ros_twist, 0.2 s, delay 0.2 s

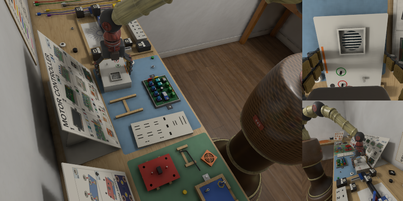R 699 -416 22, 1 1 -100, 100 5 1, 122. Base. Camera 788 252 755, -24 -54 -81, -96 28 10

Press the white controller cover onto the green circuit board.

twist: {linear: {x: 0.001, y: -0.001, z: 0.017}, angular: {x: 0.00, y: 0.00, z: 0.00}}
gripper: {position: 0.113}
cmd_vel: {linear: {x: 0.000, y: 0.000}, angular: {z: 0.00}}
